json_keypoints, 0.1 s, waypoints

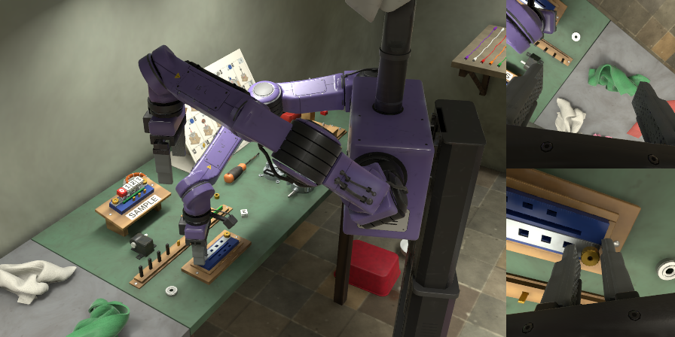R 484 98 866, 0 0 -100, -5 100 0, 24. L 489 235 1239, 0 0 -100, 0 100 0, 94. Base. Camera 159 1236 1916, 13 -82 -55, -99 -15 -1
{"right": {"points": [483.7, 97.6, 985.8, 484.8, 75.6, 865.8, 482.6, 120.0, 865.8]}, "left": {"points": [488.5, 235.5, 1359.1, 488.5, 292.5, 1239.1, 488.6, 178.5, 1239.1]}, "base": [0.0, 0.0, 0.000]}

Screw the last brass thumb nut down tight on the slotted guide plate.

{"right": {"points": [484.0, 97.7, 985.1, 482.4, 86.3, 865.0, 485.6, 109.7, 865.1]}, "left": {"points": [488.3, 235.5, 1359.2, 488.2, 292.4, 1239.2, 488.3, 178.4, 1239.2]}, "base": [-0.1, 0.0, -0.001]}
